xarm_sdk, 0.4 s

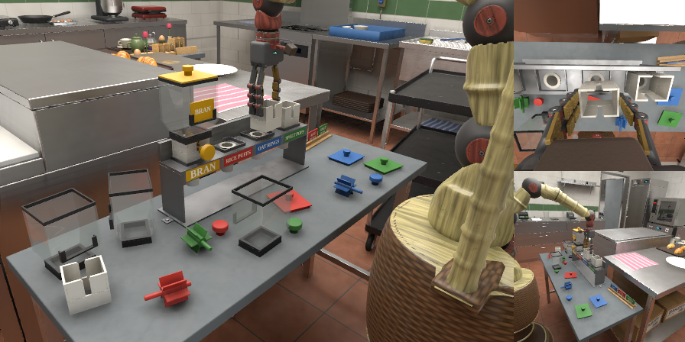R 620 15 243, -2 -1 -100, 11 -99 1, 73. Base. Camera -149 815 566, 64 -64 -43, -70 -72 3
arm.set_servo_cartesian([619.6, 15.2, 243.3, 179.6, 1.0, 6.4])
arm.set_gripper_position(472)
base.move(0.0, 0.0, 0.0)

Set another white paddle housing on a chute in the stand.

arm.set_servo_cartesian([639.3, 26.4, 238.9, 179.5, 0.6, 3.4])
arm.set_gripper_position(441)
base.move(-0.1, 0.0, 0.0)
